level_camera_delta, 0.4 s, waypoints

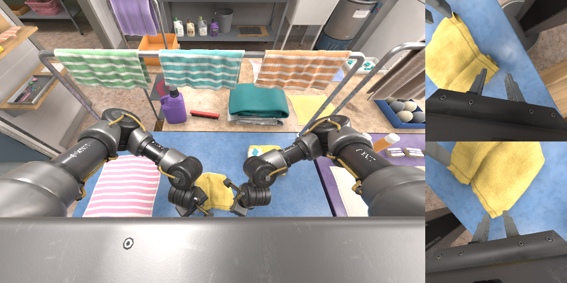R 91 719 136, -20 98 5, 42 4 91, 29. L -63 710 119, 12 99 -2, -75 8 -65, 40. Base. Head 0 58. Camera 1626, 0 85 53, 100 0 0

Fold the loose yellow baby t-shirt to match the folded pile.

R497516502504492497500 L506521500510553505500 B500500500 E500500
